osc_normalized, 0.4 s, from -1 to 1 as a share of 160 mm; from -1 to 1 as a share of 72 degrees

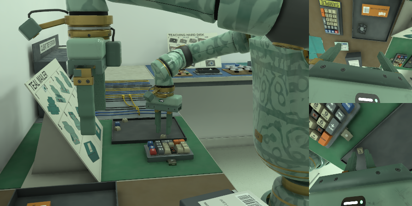R 432 -128 35, 1 1 -100, 91 -42 1, 25. L 575 385 257, 0 0 -100, 0 -100 0, 110. Base. Camera 495 866 408, -3 -96 -27, -100 3 0

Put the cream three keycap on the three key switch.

[0.005, 0.002, -0.092, 0.000, 0.000, 0.000, 0.55, 0.000, 0.000, 0.000, 0.000, 0.000, 0.000, -1.00, 0.000, 0.000, 0.000]
